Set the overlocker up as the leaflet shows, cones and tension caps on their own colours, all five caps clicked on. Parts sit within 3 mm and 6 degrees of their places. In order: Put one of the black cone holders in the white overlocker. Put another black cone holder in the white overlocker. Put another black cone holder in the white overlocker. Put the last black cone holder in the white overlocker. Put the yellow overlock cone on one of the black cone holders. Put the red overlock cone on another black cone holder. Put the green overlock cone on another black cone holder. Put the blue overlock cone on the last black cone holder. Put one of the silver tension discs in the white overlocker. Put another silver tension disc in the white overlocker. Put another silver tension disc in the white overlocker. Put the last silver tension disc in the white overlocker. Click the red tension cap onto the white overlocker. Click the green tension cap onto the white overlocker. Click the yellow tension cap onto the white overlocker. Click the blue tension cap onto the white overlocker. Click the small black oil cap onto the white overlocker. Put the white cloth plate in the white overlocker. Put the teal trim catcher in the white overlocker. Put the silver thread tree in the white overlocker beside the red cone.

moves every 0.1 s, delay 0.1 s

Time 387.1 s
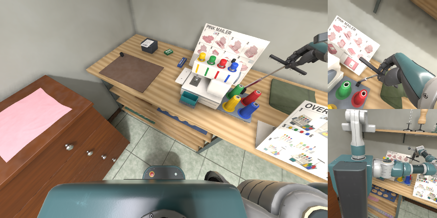C559 R639578356496595530545474586005t515536625i524557625m506555626r490543556l478542551e626550239 E500559

R498497499
hold
hold
R499502500
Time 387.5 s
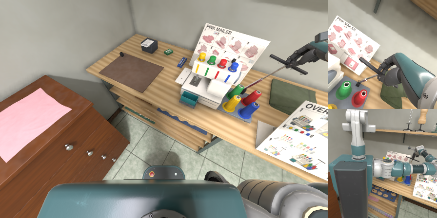C559 R639577356496595530545475586005t515536625i524557625m506555626r490543556l478542551e626550238 E500559

R499505501
hold
hold
R498500499
hold
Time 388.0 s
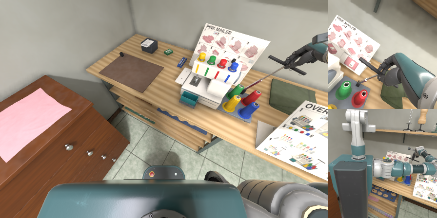C559 R639579357496595530545474586005t515536625i524557625m506555626r490543556l478542551e626550238 E500559

hold
R497499502498499499500
R496498505495499499500
R495498506495499500500
R495499507495499500500
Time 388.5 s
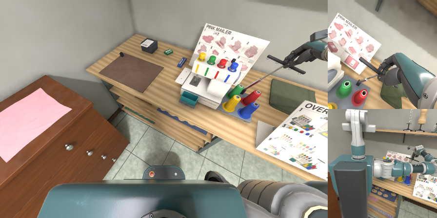C559 R638579358497596527544477587005t515536625i524557625m506555626r490543556l478542551e625550241 E500559

R495499516492500499500
R495499527488500498500
R494501533486500498500
R494504530488500498500e486490548
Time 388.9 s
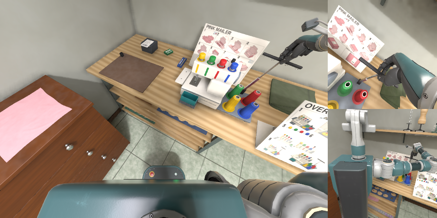C559 R637578366498599513543489590005t515536625i524557625m506555626r490543556l478542551e624549253 E500559

R495506522491500498500
R497505513494500498500
R497508505
R498509501
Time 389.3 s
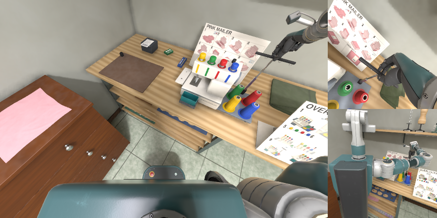C559 R635581374500600501542499591005t515536625i524557625m506555626r490543556l478542551e619546268 E500559

R499508500500500500500
R499506500
hold
hold
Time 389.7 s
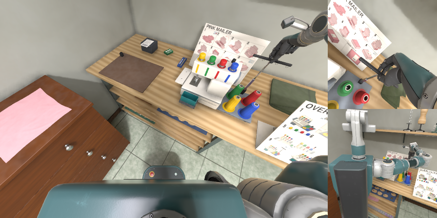C559 R635585375500600500542500591005t515536625i524557625m506555626r490543556l478542551e618547270 E500559

R499501498
hold
Rt500512496i499495498m499493496
Rt500504499i500498500m500497499
Rt500499500i500501500m500501500
Rt500499500i500502500m500501500
Rt500499500i500502500m500502500
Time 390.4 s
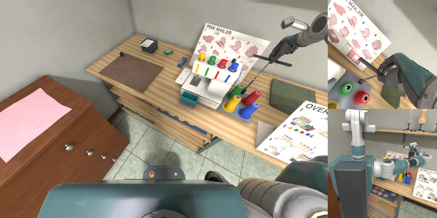C559 R635585375500600500542500591007t515535625i524557626m506555626r490543556l478542551e619547270 E500559

Rt500498500i500503500m500502500
Rt500495500i500505500m500508500r500499501l500499501
Rt500490500i500510500m500512500r500500503
Ri500509500m500511500r500499504l501498505
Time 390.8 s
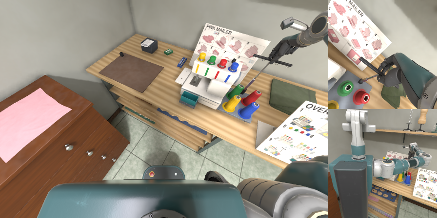C559 R635585374500600500542500591014t515532625i524561625m506559626r490543556l478542551e619547269 E500559

Rr500497505l501499504
Rr500498506l501499506
hold
Rr500501503l500499504
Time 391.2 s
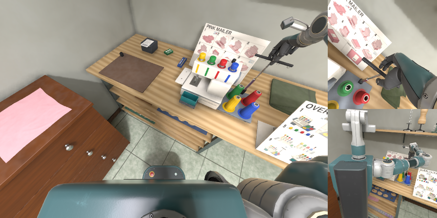C559 R635585374500600500542500591032t515524625i524570626m506570626r490540562l479540556e619547269 E500559

Rr500500502l500500502
R498497499l500500501
R498489498
R497480496
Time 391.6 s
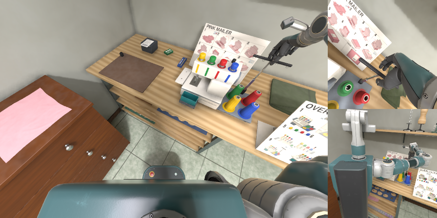C559 R635585374500600500542500591032t515523625i524570626m506570626r490541565l479539559e619547270 E500559

R491472487
R485468478
R481472470
R480479467
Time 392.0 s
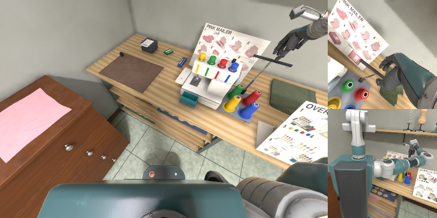C559 R633577371500600500542500591032t515523625i524570626m506570626r490540566l479539560e620545266 E500559

R482486468
R484490471
R486493476
R488494480
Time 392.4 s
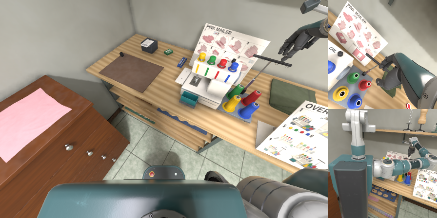C559 R625568358500600501543499590032t515523625i524570626m506570626r490540566l479539560e623546256 E500559

R491495484
R494496489
R496498494
hold
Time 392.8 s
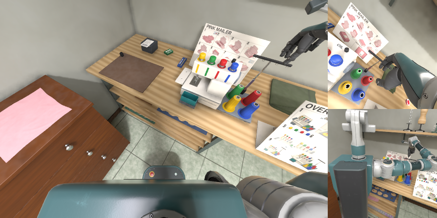C559 R622566351500600500542500591032t515523625i524570626m506570626r490540566l479539560e624546252 E500559

R499499499
hold
hold
hold
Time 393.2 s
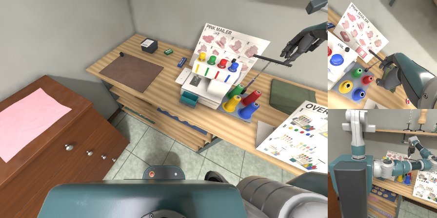C559 R622566351500600500542500591032t515523625i524570626m506570626r490540566l479539560e624547251 E500559

hold
hold
hold
hold
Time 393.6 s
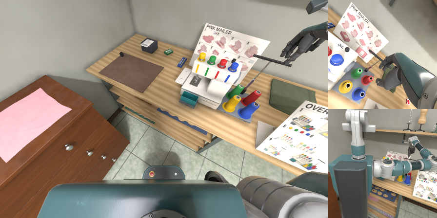C559 R622566351500600500542500591032t515523625i524570626m506570626r490540566l479539560e624547251 E500559

hold
hold
hold
hold
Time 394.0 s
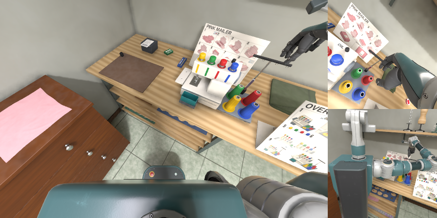C559 R622566351500600500542500591032t515523625i524570626m506570626r490540566l479539560e624547251 E500559

done
